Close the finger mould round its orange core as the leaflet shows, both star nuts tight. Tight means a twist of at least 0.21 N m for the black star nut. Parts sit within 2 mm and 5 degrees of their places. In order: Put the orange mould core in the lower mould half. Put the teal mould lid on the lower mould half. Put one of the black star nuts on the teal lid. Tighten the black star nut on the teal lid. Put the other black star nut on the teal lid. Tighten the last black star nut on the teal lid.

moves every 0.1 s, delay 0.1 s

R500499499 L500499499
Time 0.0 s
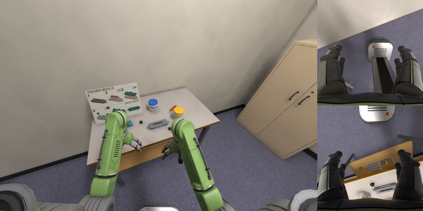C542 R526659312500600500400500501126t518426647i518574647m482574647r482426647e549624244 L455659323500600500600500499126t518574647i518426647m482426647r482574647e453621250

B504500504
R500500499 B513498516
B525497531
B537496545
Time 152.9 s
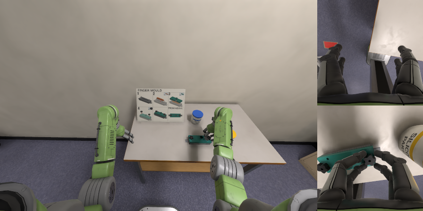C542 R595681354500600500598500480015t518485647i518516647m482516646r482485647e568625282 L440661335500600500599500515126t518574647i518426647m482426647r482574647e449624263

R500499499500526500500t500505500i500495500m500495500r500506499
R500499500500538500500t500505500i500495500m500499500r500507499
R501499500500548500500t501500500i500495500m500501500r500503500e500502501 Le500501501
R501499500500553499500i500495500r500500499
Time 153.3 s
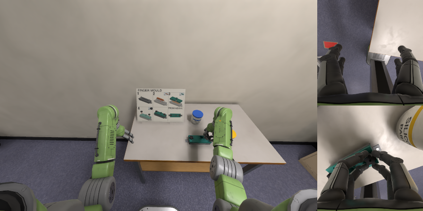C542 R595681354500600500584500446005t518489647i518511647m482512647r482490647e568626283 L440661335500600500599500515126t518574647i518426647m482426647r482574647e449624263

R502499499500555499500i500495500r500499499
R501499499501555500500t500508497i500494497m500492497r500509496
R500500498500555500500t499517492i500483490m500478490r500523489
R499499498500555500500t500524487i500473481m500467481r500533480
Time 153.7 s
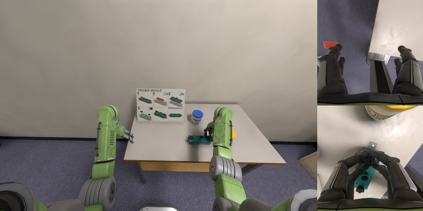C542 R595681354500600500519500402000t519490647i518504646m482512646r482491646e568628282 L440661335500600500599500515126t518574647i518426647m482426647r482574647e449624263

R499499499500554500500t500524486i500470479m500467479r500534478
R499498499500554500500
R500498499500555500500i500471480
R500498499500555500500r500531479
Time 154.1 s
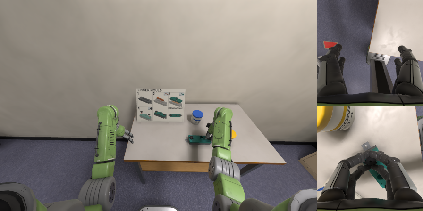C542 R595681354500600500442500419000t519494645i518504645m482507645r482495645e568631283 L440661335500600500599500515126t518574647i518426647m482426647r482574647e449624263

R500498499500554500500
R499498499500554500500
R499498499500555500500
R499498499500555500500
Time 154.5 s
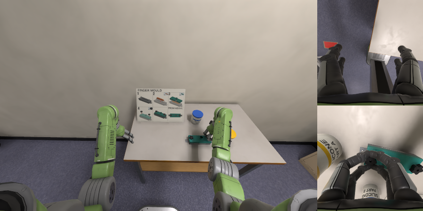C542 R595682354500600500401500486000t519494645i518504645m482507645r482496645e568634283 L440661335500600500599500515126t518574647i518426647m482426647r482574647e449624263

R500498500500555500500
R500498500500554500500
R500498500500554500500m500470481
R500498500500555500500
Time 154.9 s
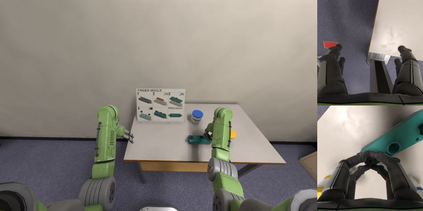C542 R595682354500600500422500563000t519494645i518504645m482507645r482496645e569636284 L440661335500600500599500515126t518574647i518426647m482426647r482574647e449624263

R500498500500555500500
R500498500500555500500
R500498500500552500500
R500498500500543500500
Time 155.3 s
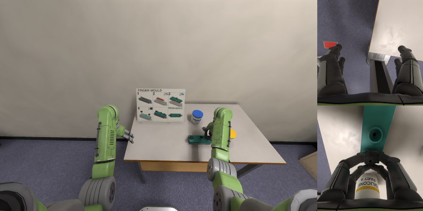C542 R595682354500600500493500600000t519494645i518504645m482507645r482495645e569637284 L440661335500600500599500515126t518574647i518426647m482426647r482574647e449624263

R501498500501532500500
R501498500501518500500
hold
hold
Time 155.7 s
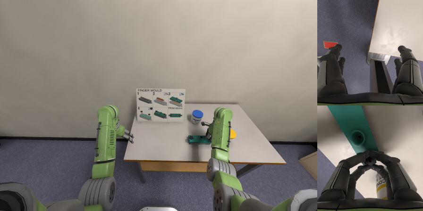C542 R595682354500600500540500592000t519494645i518503644m482507645r482496645e569638284 L440661335500600500599500515126t518574647i518426647m482426647r482574647e449624263

R500499499
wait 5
Rt499521487
Ri500472480m500471480
Rt499520486i500473480r500530479
Rt499515489i500478484m500476484r500525483
Rt500501496i500495495m500491494r500508494
Rt500487501i500515502m500509501r500489501
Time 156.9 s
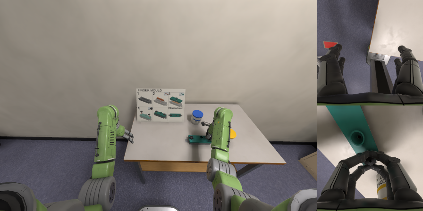C542 R595682354500600500541500591000t519494644i518503644m482507644r482496645e569638284 L440661335500600500599500515126t518574647i518426647m482426647r482574647e449624263

Rt500482502i500521504m500514502r500483502
Ri500524505m500515503r500482503
Rt500493502i500519504m500510502r500489502
R500499499500487500500t500499501i500505501m500503501r500497501
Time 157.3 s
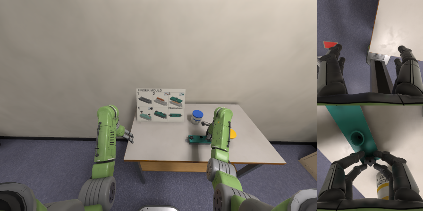C542 R595681354500600500541500591026t519478646i518520646m482518646r482482646e569638284 L440661335500600500599500515126t518574647i518426647m482426647r482574647e449624263

R500499499500465500500t500502500i500498499r500501500
R500498499500451500500i500495499m500498500
R500498499500447500500t500502500i500496499
R499499499500447500500i500497500r500501500
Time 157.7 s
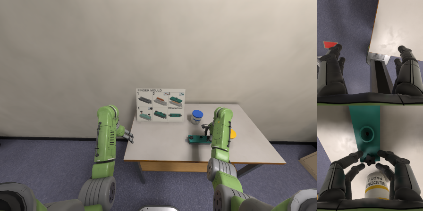C542 R595681354500600500498500600031t519477646i518524647m482521647r482479647e569637284 L440661335500600500599500515126t518574647i518426647m482426647r482574647e449624263

R499500499500447500500
R499499499500447500500t500501500
R500498499500447500500i500499500
R500499499500458500500t500501500i500499500r500501500
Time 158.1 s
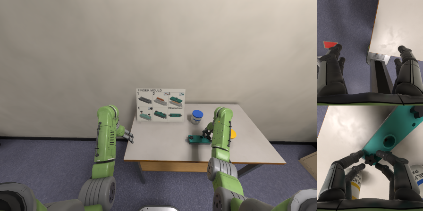C542 R595681354500600500428500569027t519479646i518521647m482520647r482479647e569636284 L440661335500600500599500515126t518574647i518426647m482426647r482574647e449624263

R500499499500473500500i500499500
R499499499500486499500
hold
hold
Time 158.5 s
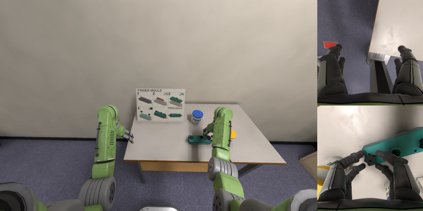C542 R595681354500600500405500530025t519480646i518520647m482520647r482480647e569635284 L440661335500600500599500515126t518574647i518426647m482426647r482574647e449624263

R500499499500499500500i500499500m500499500
R500499499500492500500t500504500i500495500m500495500r500505500
R500500498500485500500
R499500498500488500500t500504500i500494500m500495500r500505500
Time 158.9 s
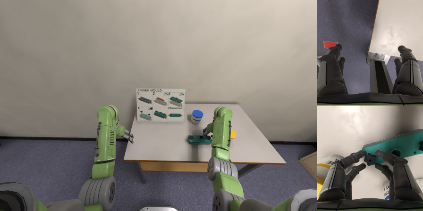C542 R595681355500600500403500525023t519480646i518519647m482519647r482481647e569634284 L440661335500600500599500515126t518574647i518426647m482426647r482574647e449624263

Rt500504500i500494500m500495500r500505500
Rt500504500i500494500m500495500r500505500
Rt500504500i500494500m500494500r500505500
Rt500504501i500494500m500494500r500501500
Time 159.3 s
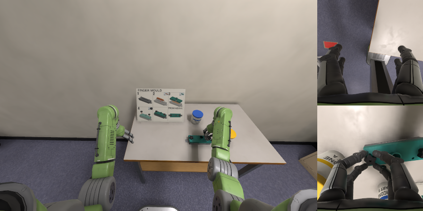C542 R595681354500600500401500514010t519486646i518512647m482514647r482487647e568634284 L440661335500600500599500515126t518574647i518426647m482426647r482574647e449624263

Rt500504500i500494499m500494499
Rt500505500m500493499
Rt500506499i500499499
Rt499509496i500486494m500486494r500515494
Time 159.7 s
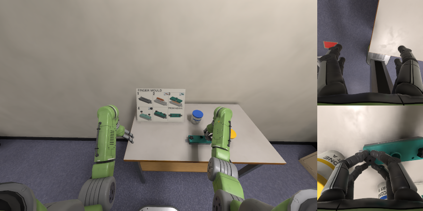C542 R595681354500600500401500514002t519490647i518508647m482509647r482487647e568634284 L440661335500600500599500515126t518574647i518426647m482426647r482574647e449624263

Rt499517490i500474485m500476486r500528485
Rt500517490i500472483r500527485
R499499499500502500500t500518489i500469480r500528484
R499498499500513500500t500514492i500474484m500483489r500523487
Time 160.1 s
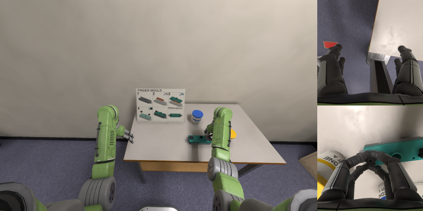C542 R595682354500600500401500515000t519494645i518506646m482500643r482491646e568634283 L440661335500600500599500515126t518574647i518426647m482426647r482574647e449624263

R499498499501524500500t499516491i500471482m500480487r500527484
R499498499501529500500t498515492i500475485m500481488r500525486
R500498499500530500500t498513493i500478487m500482489r500524487
R500498498500530500500t498516491i500475484m500478486r500525485
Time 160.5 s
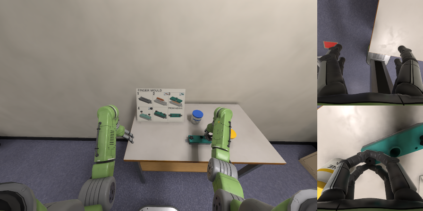C542 R595681354500600500410500543000t521495645i518503645m482502644r482493645e568635283 L440661335500600500599500515126t518574647i518426647m482426647r482574647e449624263

R499498498500531500500t498519489i500473482m500474483r500527483
R499498499500531500500t498522487i500470478m500470480r500530480
R499498499500529501500
R499498499500518500500
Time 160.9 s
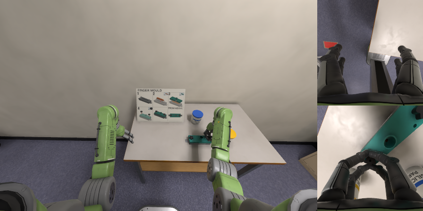C542 R595681354500600500437500578000t521493645i518502645m482504644r482494645e568636284 L440661335500600500599500515126t518574647i518426647m482426647r482574647e449624263

R499498499500507500500
hold
hold
hold
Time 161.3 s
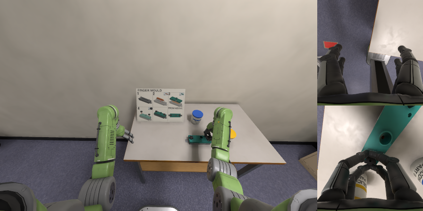C542 R595682354500600500450500586000t521493645i518502645m482504644r482496644e568637284 L440661335500600500599500515126t518574647i518426647m482426647r482574647e449624263

Ri500470479m500470480r500528481
R499497499t498514492i500481487m500480488r500519488
Rt499497499i500503498m500501498r500499498
Rt499486501i500519502m500517502r500483502
Rt499485501i500521502m500520502r500481502
Ri500524503m500520502r500481502
Rt499495501i500518502m500509501r500491501
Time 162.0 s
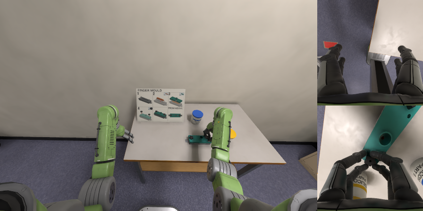C542 R595681354500600500450500587014t520482646i518512645m482516646r482484646e569637284 L440661335500600500599500515126t518574647i518426647m482426647r482574647e449624263

Ri500506500m500502500r500498500
Ri500499500m500498500
Ri500496500r500502500
hold
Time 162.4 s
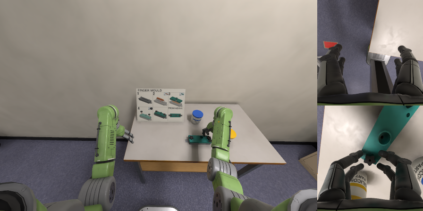C542 R595681354500600500450500587034t519477647i518527646m482524646r482476646e569636284 L440661335500600500599500515126t518574647i518426647m482426647r482574647e449624263

Ri500498500
hold
hold
R500496499t500494500i500505500m500505500r500494500
R500492498t500489500i500511500m500511500r500489500
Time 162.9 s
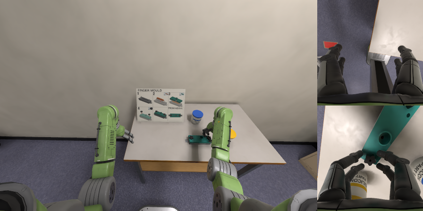C542 R595681354500600500450500587030t519477647i518523647m482523646r482477646e569636284 L440661335500600500599500515126t518574647i518426647m482426647r482574647e449624263

R502481495t500486500i500514500m500514500r500486500
R505472488
R513471472
R521475457r500497500
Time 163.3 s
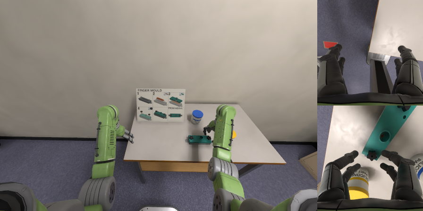C542 R596674352500600500450500587056t519464647i518535647m482535646r482465647e569634283 L440661335500600500599500515126t518574647i518426647m482426647r482574647e449624263

R524483452
R523490456
R517495467
R510498479
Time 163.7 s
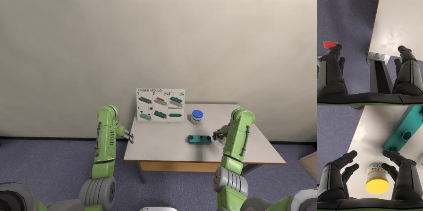C542 R606666335500600501450499587059t519462647i518538646m482537646r482462646e570632272 L440661335500600500599500515126t518574647i518426647m482426647r482574647e449624263

R505499488
R503500494
hold
R500499498
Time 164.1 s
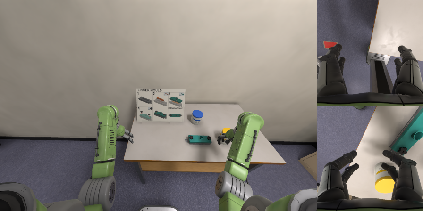C542 R609666328500600500450500587059t519462647i518538646m482537646r482462646e570631268 L440661335500600500599500515126t518574647i518426647m482426647r482574647e449624263

hold
hold
hold
hold
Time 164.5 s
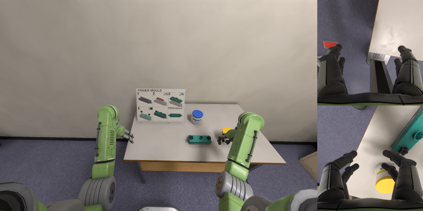C542 R609666328500600500450500587059t519462647i518538646m482537646r482462646e570631268 L440661335500600500599500515126t518574647i518426647m482426647r482574647e449624263

hold
hold
hold
hold
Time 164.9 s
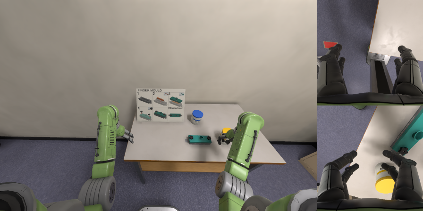C542 R609666328500600500450500587059t519462647i518538646m482537646r482462646e570631268 L440661335500600500599500515126t518574647i518426647m482426647r482574647e449624263

hold
hold
hold
hold
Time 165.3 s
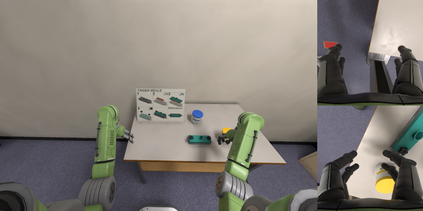C542 R609666328500600500450500587059t519462647i518538646m482537646r482462646e570631268 L440661335500600500599500515126t518574647i518426647m482426647r482574647e449624263

done
